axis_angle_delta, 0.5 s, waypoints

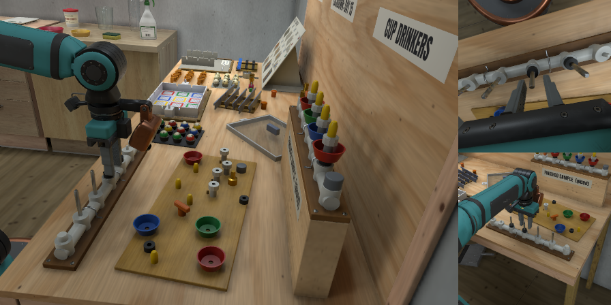R 451 32 77, 1 0 -100, 3 100 0, 32. Camera 729 -625 496, -3 88 -48, 100 6 6

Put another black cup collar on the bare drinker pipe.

position: 15.9 -0.2 0.6; rotation: 0.00 0.00 -1.00 32.2; gripper: 3.5
